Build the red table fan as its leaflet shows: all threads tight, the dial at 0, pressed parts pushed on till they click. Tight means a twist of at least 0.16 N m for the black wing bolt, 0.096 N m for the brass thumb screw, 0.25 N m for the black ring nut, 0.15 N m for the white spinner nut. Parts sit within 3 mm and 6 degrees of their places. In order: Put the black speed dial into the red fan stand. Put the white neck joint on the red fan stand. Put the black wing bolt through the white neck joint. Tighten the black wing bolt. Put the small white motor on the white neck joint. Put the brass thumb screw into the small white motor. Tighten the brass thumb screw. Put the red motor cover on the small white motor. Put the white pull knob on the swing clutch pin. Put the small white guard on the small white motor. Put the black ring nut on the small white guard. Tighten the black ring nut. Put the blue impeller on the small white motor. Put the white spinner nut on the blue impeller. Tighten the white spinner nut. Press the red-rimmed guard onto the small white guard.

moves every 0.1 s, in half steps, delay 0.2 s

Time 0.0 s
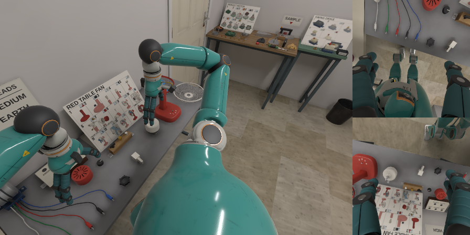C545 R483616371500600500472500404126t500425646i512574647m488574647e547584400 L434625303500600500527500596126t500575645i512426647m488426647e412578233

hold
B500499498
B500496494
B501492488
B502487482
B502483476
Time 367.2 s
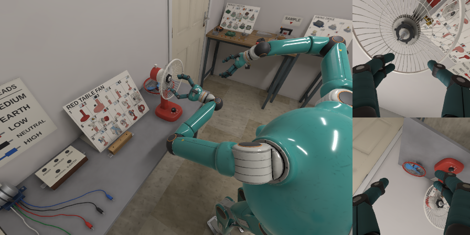C545 R583631482448572545470534411089t500446646i512553647m488552647e686579439 L504628430415477547449560438064t500541646i512460647m488460647e502652347

R573560573465560493500 L466464426521474562500e486530433
R572562571465560493500 L469466438516474565500e489526438
R567562567466560495500 L473468446511474566500e489516444
R561562562470558497500 L474470455510472567500e481494454
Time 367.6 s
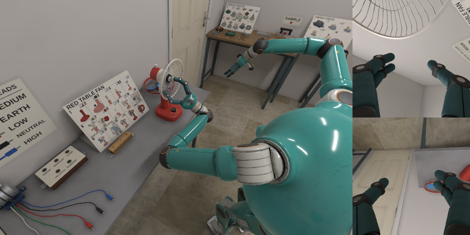C545 R600643499472586542432513427089t500446646i512553647m488552647e683583442 L497618412428436526437546437064t500541646i512460647m488460647e498658333

R555560554473554497500 L476472461507472567500e477484462
R545550544479544498500 L477474465504474566500e471472467
R534542532485534496500 L479476468501474566500e470468470
R520524520490522497500 L480470470501476566500e473464473
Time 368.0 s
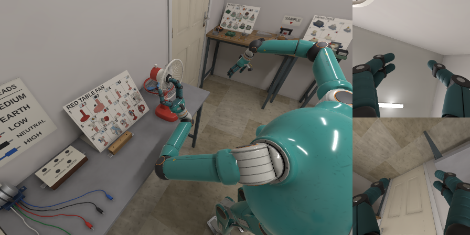C545 R614657511489595529408501460089t500446646i512553647m488552647e675589445 L492611402464407509435517426064t500541646i512460647m488460647e493655324

R511514512494512499500 L481474471500476564500e469454475
R504506505 L481474474499476566500e468450476
R501504502500502500500 L483472477497478567500e472450479
R500500500 L485468479499478566500
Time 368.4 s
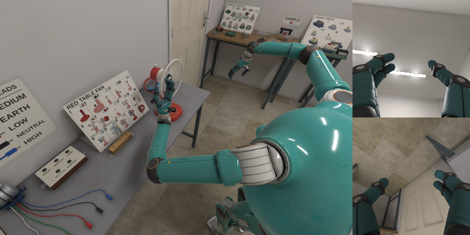C545 R618662515494597524403500474089t500446646i512553647m488552647e671592446 L489604395513401506449488415064t500541646i512460647m488460647e486645318

L485466479500476564500
L487466479503476565500
L487462479503476565500
L488460484503478565500
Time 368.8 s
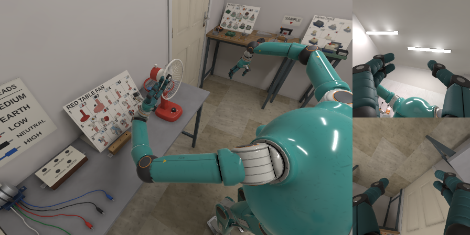C545 R618662515494597524403500475089t500446646i512553647m488552647e671592446 L487597390562423514481468407064t500541646i512460647m488460647e480631314

L491460487501478566500
L495462489497478567500e490414480
L496462491491480566500e495412476
L498466494485482563500e499418481
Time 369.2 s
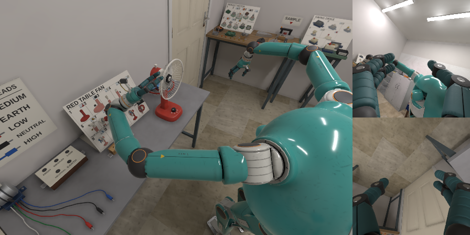C545 R618662515494597524403500475089t500446646i512553647m488552647e671592446 L486590388587456525510467406064t500541646i512460647m488460647e477614311

L499470498480482564500
L500468500476484565500
L502474503472486563500
L505472504475486563500
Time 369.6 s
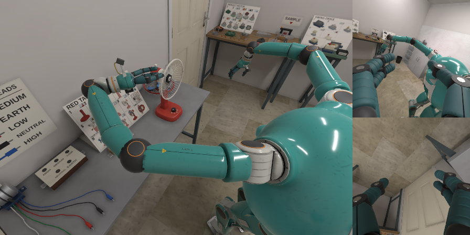C545 R618662515494597524403500475089t500446646i512553647m488552647e671592446 L486584387592506539539469413064t500541646i512460647m488460647e478597308

L506472505476486565500e513434515
L507470510479490565500e517440523
L509470513480492567500e518446531
L512470516483494567500e520446535
